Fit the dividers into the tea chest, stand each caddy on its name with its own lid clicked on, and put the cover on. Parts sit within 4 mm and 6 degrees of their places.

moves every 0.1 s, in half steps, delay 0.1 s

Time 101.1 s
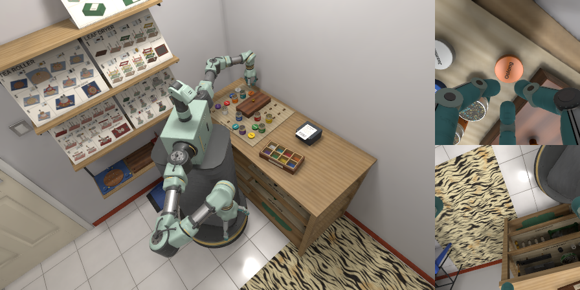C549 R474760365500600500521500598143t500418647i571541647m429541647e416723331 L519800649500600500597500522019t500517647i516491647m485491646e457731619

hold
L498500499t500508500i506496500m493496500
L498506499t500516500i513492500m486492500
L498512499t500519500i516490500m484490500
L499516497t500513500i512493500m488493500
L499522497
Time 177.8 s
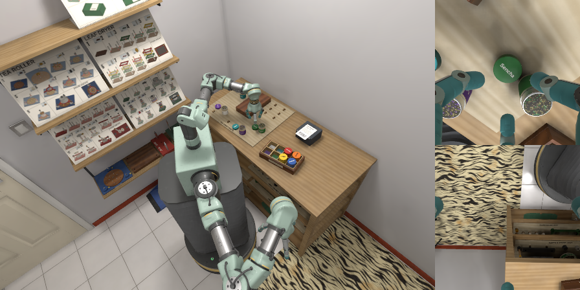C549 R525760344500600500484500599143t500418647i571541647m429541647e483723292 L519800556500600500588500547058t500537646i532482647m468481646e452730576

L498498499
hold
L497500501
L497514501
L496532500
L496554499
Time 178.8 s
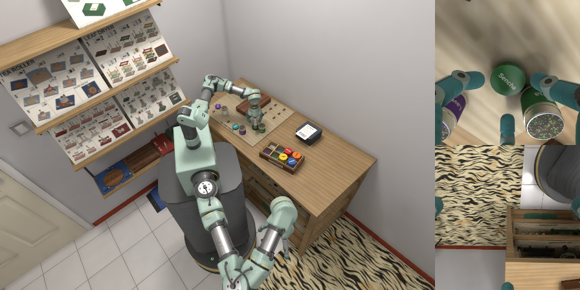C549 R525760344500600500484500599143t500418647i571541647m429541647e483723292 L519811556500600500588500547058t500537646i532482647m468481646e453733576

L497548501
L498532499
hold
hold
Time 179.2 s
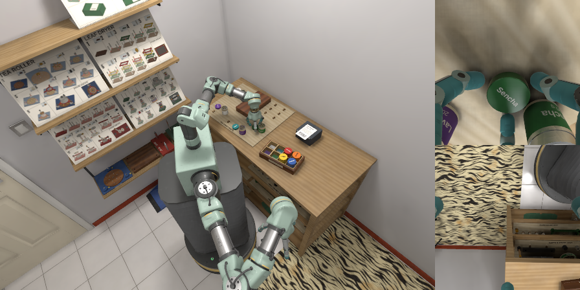C549 R525760344500600500484500599143t500418647i571541647m429541647e483723292 L519818556500600500588500547058t500537646i532482647m468481646e454736575

hold
hold
Lt500496500i495502500m504502500
hold
Lt500496500i495502500m504502500
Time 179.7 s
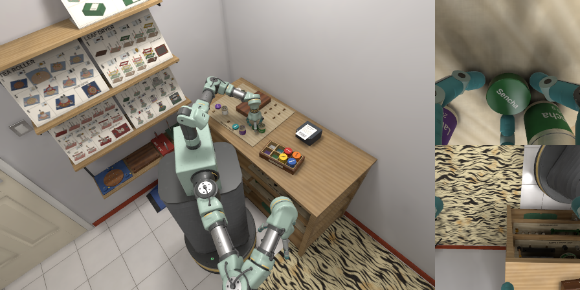C549 R525760344500600500484500599143t500418647i571541647m429541647e483723292 L519819556500600500588500547054t500535646i531483647m469482646e455736575

Lt500496500i495503500m504502500
Lt500496500i495503500m504502500
Lt500496500i495503500m504503500
Lt500499500i499501500m501501500
Lt500490496i486508494m514508494
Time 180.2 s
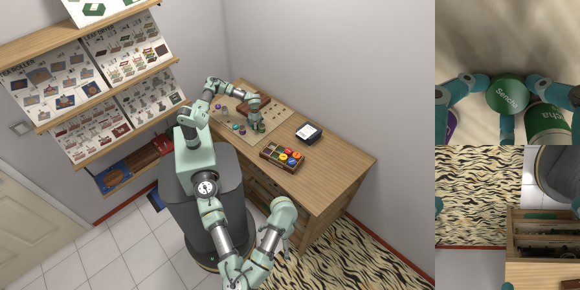C549 R525760344500600500484500599143t500418647i571541647m429541647e483723292 L519818556500600500588500547046t500531647i526485647m473484647e455736575

Lt500479491i474515485m526516486
Lt500472487i466520478m534520479
L498486499i467519480
L498468499
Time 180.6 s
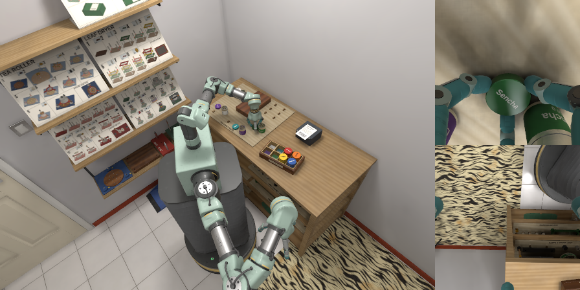C549 R525760344500600500484500599143t500418647i571541647m429541647e483723292 L519819556500600500589500547042t500529646i524486646m474485646e455736575

L498442499
L498416499i469518481
L498396499
L498386499
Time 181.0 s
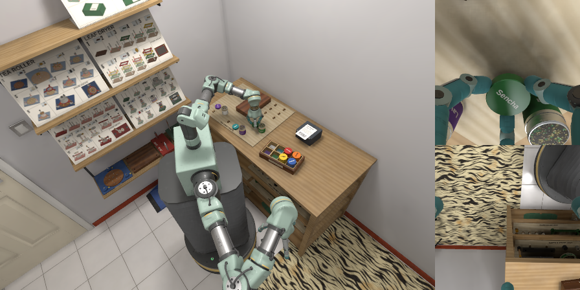C549 R525760344500600500484500599143t500418647i571541647m429541647e483723292 L519810556500600500589500547042t500529646i524486646m474485646e453734576

L509390489
L530404469e539470494
L549438453e564482487
L560482442e578492482
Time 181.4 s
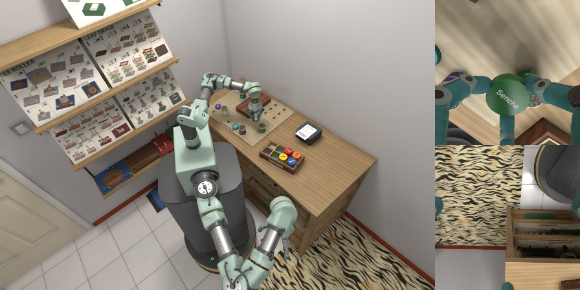C549 R524760344500600500484500599143t500418647i571541647m429541647e483723292 L521795554501600500588499547042t500529646i524486646m474485646e453729576

L553516450e570510481
L535536467500498500500e549518485
L516536483e530516490
hold
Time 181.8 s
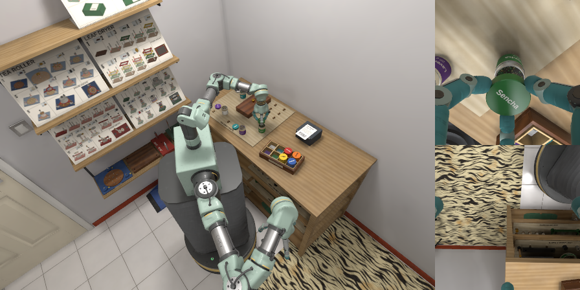C549 R525760344500600500484500599143t500418647i571541647m429541647e483723292 L529796547500600500588500547042t500529646i524486646m474485646e463729574

hold
L498502499
hold
hold
hold
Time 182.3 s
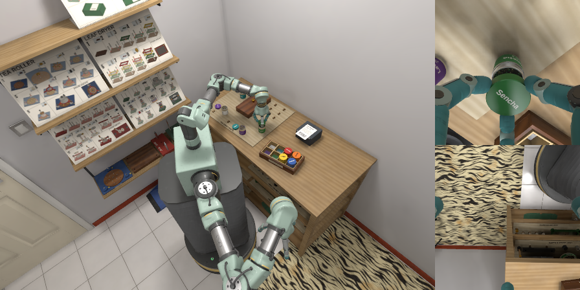C549 R525760344500600500484500599143t500418647i571541647m429541647e483723292 L529799547500600500588500547042t500529646i524486646m474485646e464730573

L497516501
L497532501498502499500t500473487m532521480
L497540503
L497536501
L497524501
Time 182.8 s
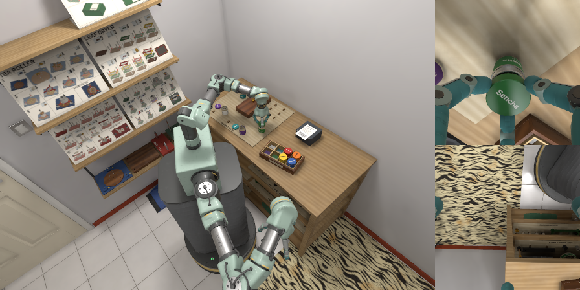C549 R525760344500600500484500599143t500418647i571541647m429541647e483723292 L529803547500600500588500547042t500529646i524486646m474485646e464732573

hold
hold
Lm534518480
hold
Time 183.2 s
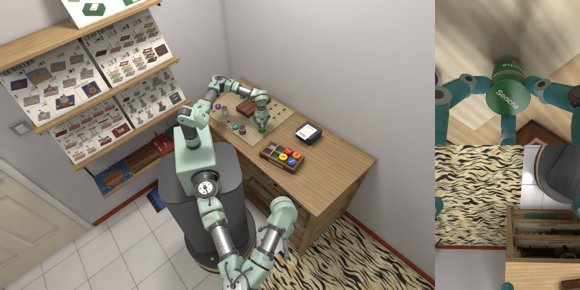C549 R525760344500600500484500599143t500418647i571541647m429541647e483723292 L529806547500600499589500547042t500529646i524486646m473486646e464733573

hold
L498506499t500462477i457525465m545526463
L498516499t500461475i456526462m546527460
L498524499i456526463m545528461
L498528499t500462476m545528461
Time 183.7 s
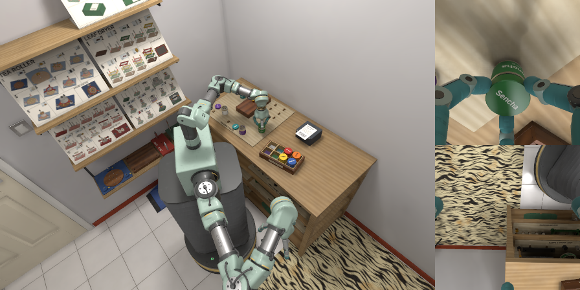C549 R525760344500600500484500599143t500418647i571541647m429541647e483723292 L529807547500600499588500547041t500528645i523486645m475484646e464734573

L497530501t500463477
L497536501
L497536501i456527462m545528463
L497532501
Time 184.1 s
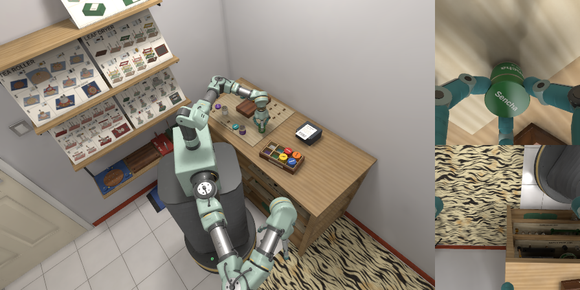C549 R524760344500600500484500599143t500418647i571541647m429541647e483723292 L529808547501600499588499547041t500527644i524485645m475483645e465734573

L496518500
L496504500
L496486500
L496470500
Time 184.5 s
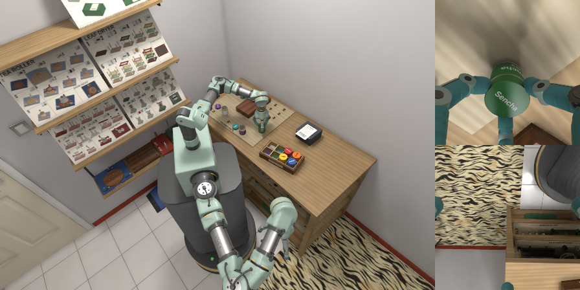C549 R525760344500600500484500599143t500418647i571541647m429541647e483723293 L529808547501600499588500547041t500527644i524486645m475483645e465735573

L496458500
L496450499501500498500
L496460499
hold
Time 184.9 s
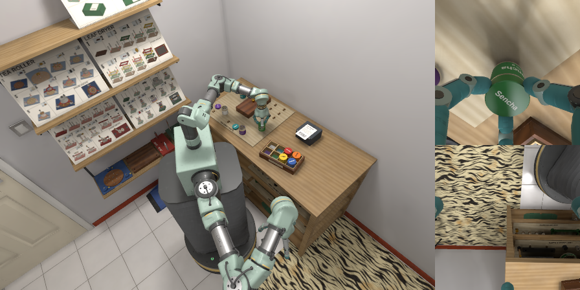C549 R525760344500600500484500599143t500418647i571541647m429541647e483723292 L529803547501600499588500547041t500527644i523486645m475483645e464733573

hold
hold
hold
hold
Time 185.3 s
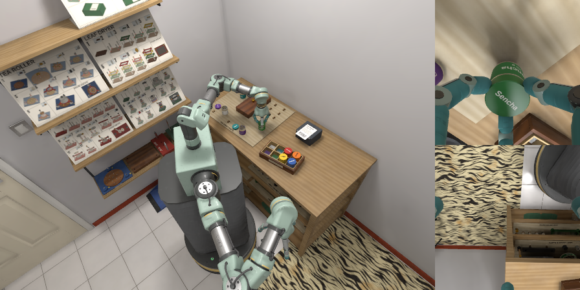C549 R525760344500600500484500599143t500418647i571541647m429541647e483723292 L529801547501600500588500547041t500527644i523486645m475483645e464732573

L502484479t500465480i458525465m543527465
L506472457t500468483i461524470m540526470
L514466422t500470485i463522474m538524474
L520466396t500472486i465521476m536523476
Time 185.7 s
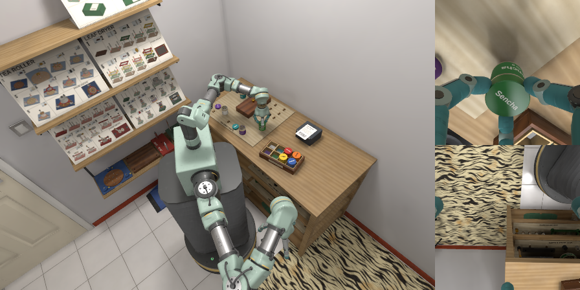C549 R525760344500600500484500599143t500418647i571541647m429541647e483723292 L530799544501600500588500547041t500528645i523486645m475484646e465731573

L525470374t500472487i466520478m535521478
L528474367t500473487i467520479m534521478
L528476362t500474488i468519480m534520480
L528478360m533520480
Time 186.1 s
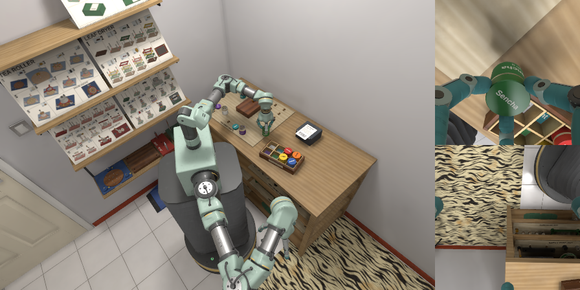C549 R525760344500600500484500599143t500418647i571541647m429541647e483723292 L534795526501600500588499547041t500528645i524486645m475484646e475731569

L527478358499500502500
L526480360i469519481m532519481
L527482364t500475488
L524482372500500500500
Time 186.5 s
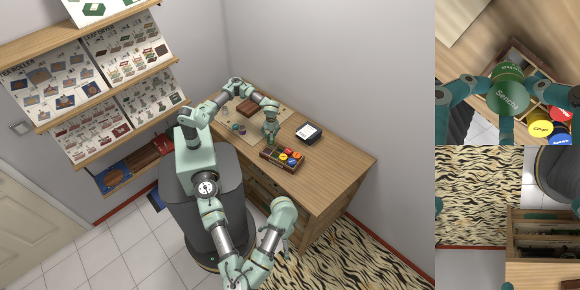C549 R525760344500600500484500599143t500418647i571541647m429541647e483723292 L539792502500600500588500547042t500528645i524486646m475484646e495732557

L519484393i469518481
L513486419
L507492451
L503494475
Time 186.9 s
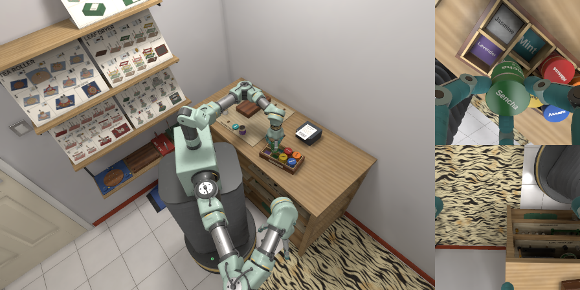C549 R525760344500600500484500599143t500418647i571541647m429541647e483723292 L542790488500600500588500547042t500528645i524486646m475484646e504732549

hold
hold
hold
hold
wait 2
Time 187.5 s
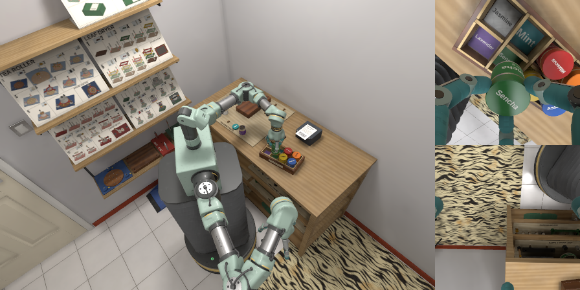C549 R525760344500600500484500599143t500418647i571541647m429541647e483723292 L543790486500600500588500547042t500528645i524486646m475484646e506732546

L497498503
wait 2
L498516506
L498534506499500497500
L497548507
L498554506i470518482
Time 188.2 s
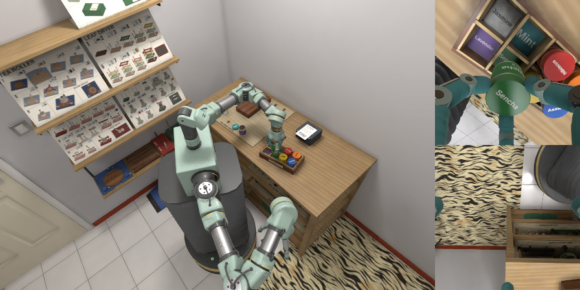C549 R525760344500600500484500599143t500418647i571541647m429541647e483723292 L542792486500600500588500547042t500528645i524486646m475484646e505733547

L497556503
L497558501
L497554501
L497546501
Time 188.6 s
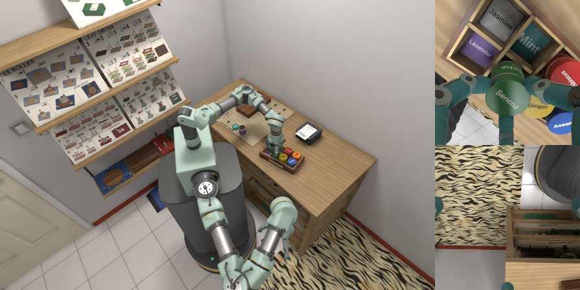C549 R525760344500600500484500599143t500418647i571541647m429541647e483723292 L542800487501600499588499547042t500528645i524486646m475484646e504738547

L497532501
hold
hold
hold
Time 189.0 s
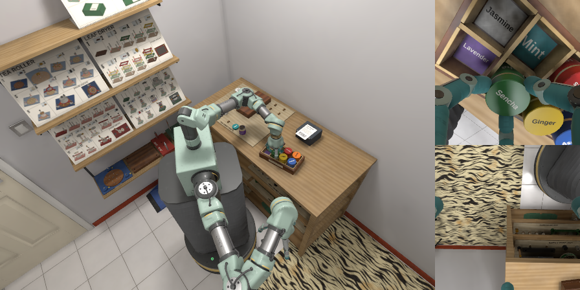C549 R525760344500600500484500599143t500418647i571541647m429541647e483723292 L543807487501600499588499547042t500528645i524486646m475484646e504742546

hold
Lt500487495i484510493m517510493
Lt500499500i499500500m501500500
Lt500501500i501499500m499499500
Lt500502500i502499500m498499500
Lt500503500i502499500m498499500
Lt500505500i505497500m496498500
Lt500505500i505497500m496499500
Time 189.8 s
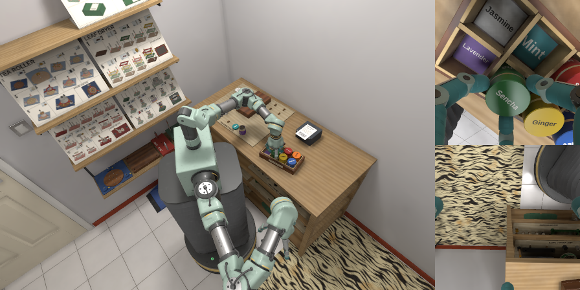C549 R525760344500600500484500599143t500418647i571541647m429541647e483723292 L542807487501600499588499547048t500532646i527484646m472482646e504742546

hold
Lt500502501
hold
L497484501
